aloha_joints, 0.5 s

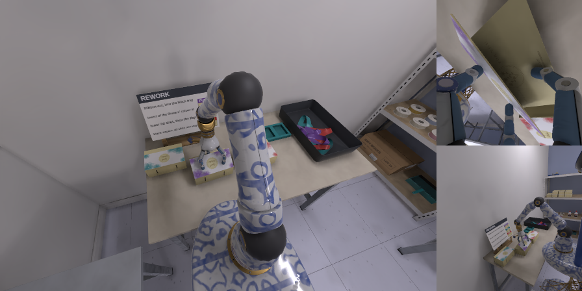R joints 2 36 7 105 -3 56 65, 446 32 98, -29 1 -96, 50 -85 -16, 94, tips 0 -58 146, 43 25 147, -50 29 147. Torso joints 556. Base. Camera 12 129 775, 60 -18 -78, -29 -96 0
[0.031, 0.634, 0.124, 1.830, -0.053, 0.974, 1.142, 0.66, 0.000, -0.058, 0.146, 0.043, 0.025, 0.147, -0.050, 0.029, 0.147, 0.556, 0.000, 0.000, 0.000]

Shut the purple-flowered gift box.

[0.017, 0.508, 0.106, 2.085, -0.077, 0.571, 1.167, 0.76, 0.000, -0.058, 0.146, 0.061, 0.035, 0.145, -0.050, 0.028, 0.147, 0.556, 0.000, 0.000, 0.000]
